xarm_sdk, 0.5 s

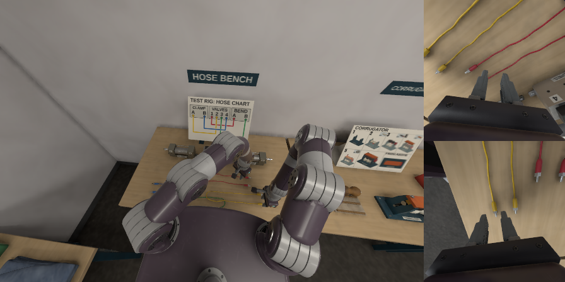R 278 -261 63, 1 0 -100, 100 7 1, 30. L 416 -119 78, 0 0 -100, 69 72 0, 30. Base. Camera 18 6 899, 62 7 -78, 12 -99 0
right.set_servo_cartesian([278.0, -261.3, 63.4, 179.7, 0.2, 93.9])
right.set_gripper_position(269)
left.set_servo_cartesian([416.3, -118.6, 78.2, -179.9, -0.3, 136.3])
left.set_gripper_position(270)
base.move(0.0, 0.0, 0.0)

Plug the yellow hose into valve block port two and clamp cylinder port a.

right.set_servo_cartesian([277.8, -253.3, 50.5, 179.7, 0.3, 93.9])
left.set_servo_cartesian([416.1, -118.4, 78.7, -179.9, -0.3, 136.3])
base.move(0.1, -0.1, 0.0)
